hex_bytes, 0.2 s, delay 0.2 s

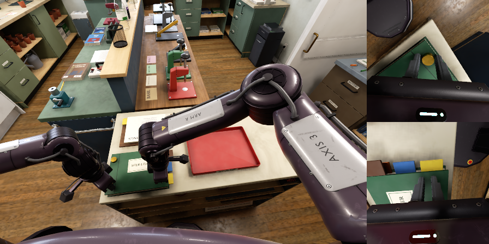R -81 618 222, 0 100 0, 13 0 -99, 13. L -292 612 185, 0 100 0, -83 0 56, 30. Base. Head 4 50. Camera 664, 0 77 64, 100 0 0

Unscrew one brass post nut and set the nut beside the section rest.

800800800800800800E207FD7FF7F980E804D9EB93800800800800800
